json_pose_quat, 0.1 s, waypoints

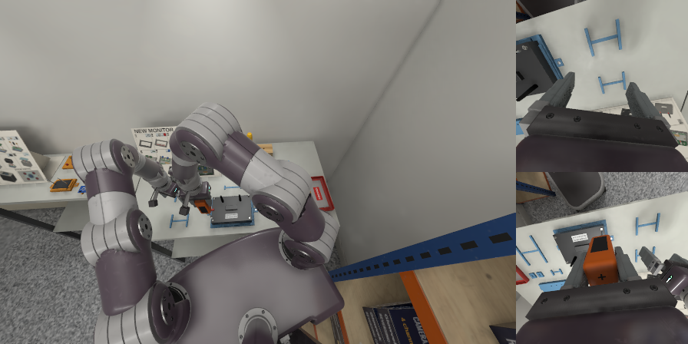R 374 45 248, -1 0 -100, 35 94 0, 46. L 505 166 146, 0 0 -100, 70 72 0, 94. Base. Camera 8 -28 933, 50 -23 -84, -41 -91 0
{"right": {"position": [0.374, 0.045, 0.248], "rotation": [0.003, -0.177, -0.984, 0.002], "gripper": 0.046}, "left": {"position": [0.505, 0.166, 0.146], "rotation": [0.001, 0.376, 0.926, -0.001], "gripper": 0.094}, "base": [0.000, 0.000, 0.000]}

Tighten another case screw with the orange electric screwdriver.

{"right": {"position": [0.371, 0.045, 0.245], "gripper": 0.036}, "left": {"position": [0.506, 0.165, 0.145], "rotation": [0.001, 0.371, 0.929, -0.003]}}
